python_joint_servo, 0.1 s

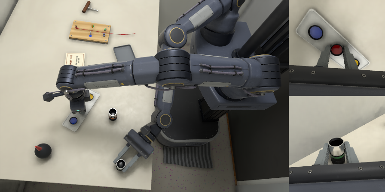R joints -33 113 50 43 -3 -36 115, 521 440 41, 69 69 -21, 71 -71 -1, 34. L joints 1 76 -2 36 -20 69 16, 679 209 21, -1 0 -100, 17 -99 0, 30. Torso joints 533. Camera 540 527 787, -14 -43 -89, -99 6 13
right.servo_j([-0.576, 1.972, 0.865, 0.747, -0.053, -0.630, 2.000])
right.gripper.move(0.034)
left.servo_j([0.019, 1.323, -0.035, 0.630, -0.342, 1.202, 0.272])
left.gripper.move(0.030)
torso.move(0.533)

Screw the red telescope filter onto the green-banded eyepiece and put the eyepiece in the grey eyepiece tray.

right.servo_j([-0.567, 1.944, 0.866, 0.784, -0.026, -0.641, 1.976])
right.gripper.move(0.023)
left.gripper.move(0.026)
